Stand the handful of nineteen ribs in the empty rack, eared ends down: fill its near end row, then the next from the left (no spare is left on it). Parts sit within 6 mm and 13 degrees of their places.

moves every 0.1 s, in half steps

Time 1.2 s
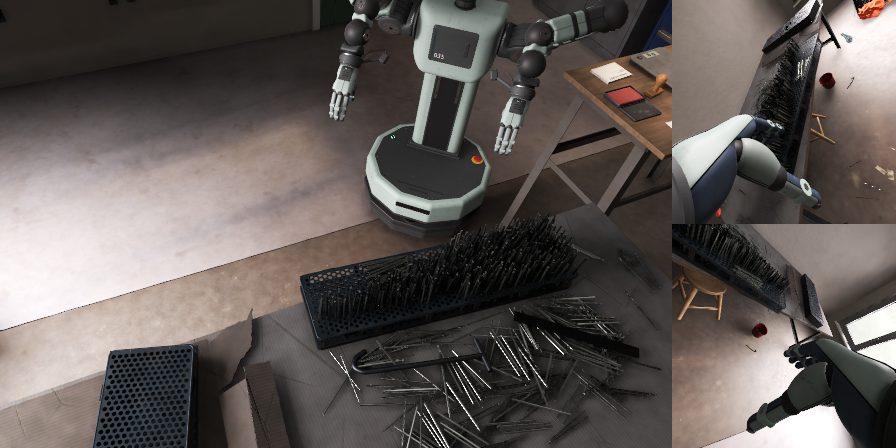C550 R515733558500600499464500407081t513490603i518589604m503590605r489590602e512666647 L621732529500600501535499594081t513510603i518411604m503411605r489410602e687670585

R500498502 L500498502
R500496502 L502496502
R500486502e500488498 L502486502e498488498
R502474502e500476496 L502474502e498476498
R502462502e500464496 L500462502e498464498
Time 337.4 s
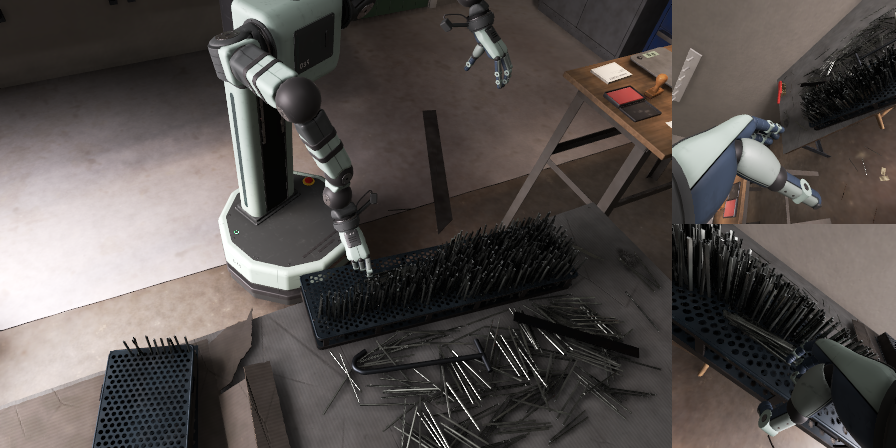C550 R529774452525596508523502403041t512503598i513578598m505536562r492534555e486662471 L599689537499600500426499568081t513510603i518411604m503411605r489410602e571627619

R499504514502510500500i500496501
R499504514502510500500
R499504514502510500500i500496501
R498504516502510502500
R498504516502510502500
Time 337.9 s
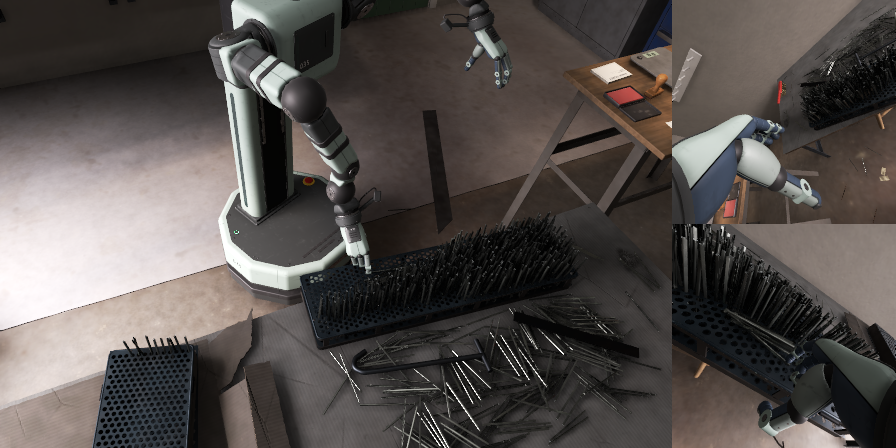C550 R529774455526596505514502401042t512503598i513579599m505536562r492534555e489663473 L599689537499600500426499568081t513510603i518411604m503411605r489410602e571627619

R496504516504510500500i500493500
R497502514504508500500t500502498i499494501
R495494510t500505495i499495501
R492488503502502500500t500508493
R491486493500504496500t501510495e483494488
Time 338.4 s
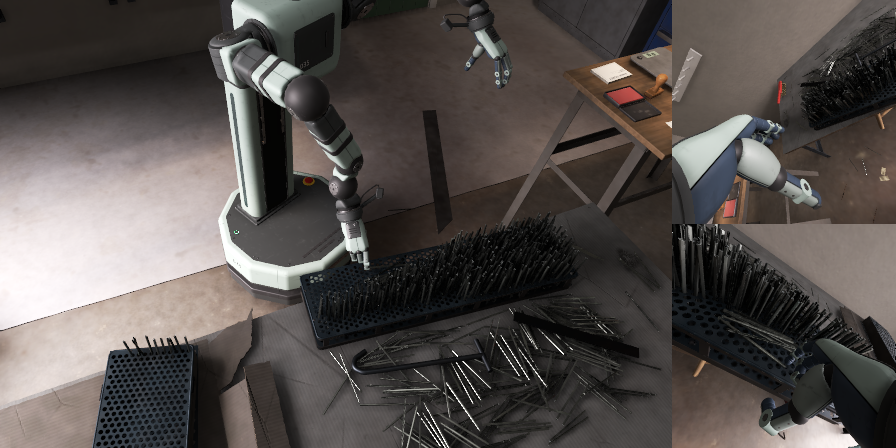C550 R529772457526596505508503400036t513508593i512576600m505536562r492534555e490662473 L599689537499600500426499568081t513510603i518411604m503411605r489410602e571627619

R487492489499504494500t501510497
R487498487499504492500t501511499
R489500489499504492500t501511500
R489502489499504492500t501508500
R489504489499504492500
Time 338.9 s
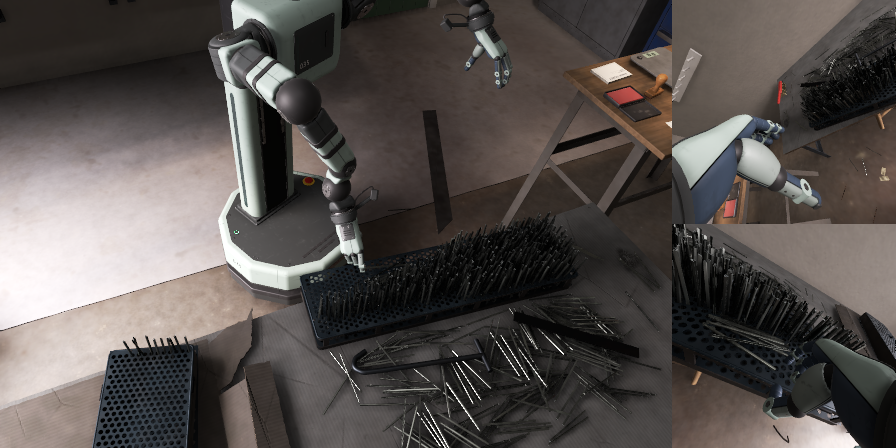C550 R527772454532595503505502400021t514522591i512576600m505536562r492534555e486663470 L599689537499600500426499568081t513510603i518411604m503411605r489410602e571627619

R489504487499504492500
R489504489499504492500
R489502487499504490500
R489502489499504490500
R491502489499504492500t500501500
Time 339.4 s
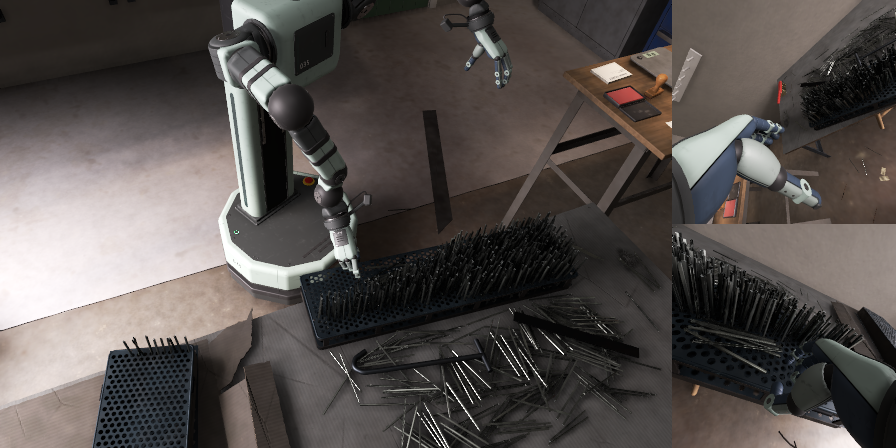C550 R524773450540592501501500400019t514525591i512576600m505536562r492534555e482664468 L599689537499600500426499568081t513510603i518411604m503411605r489410602e571627619

R493502491499502494500t500502500
hold
R496500498t500502500
Rt500494499i501494500m500500499r500500499
Rt499491500i500499498m499500500r500499500
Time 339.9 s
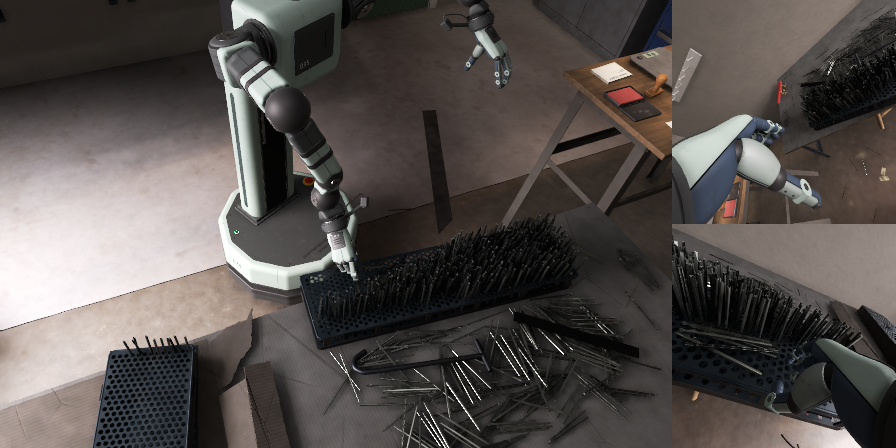C550 R523773449542591500500500400017t514526591i512575600m505536562r492534555e481665467 L599689537499600500426499568081t513510603i518411604m503411605r489410602e571627619

Rt500495500i500497494
Rt500502500i500496492m500500501r500500501
Rt501507500i501492494
Ri501490497
Ri501490499
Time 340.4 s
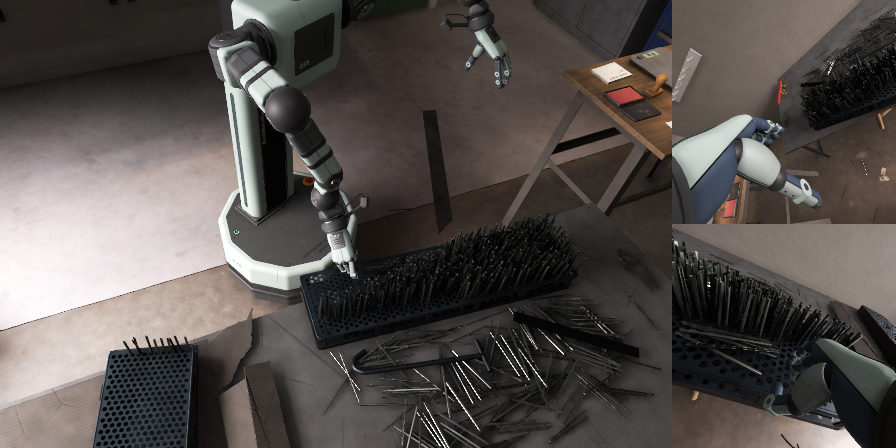C550 R523773449542591500500500400013t515525591i513566592m505536563r492534556e481665467 L599689537499600500426499568081t513510603i518411604m503411605r489410602e571627619

Ri501490500
Ri501489500
Rt499498498i501494498m500500499r500500499
Rt500507495i502489494m500500497r500500497
Rt499496500i500499500m500501500r500500499
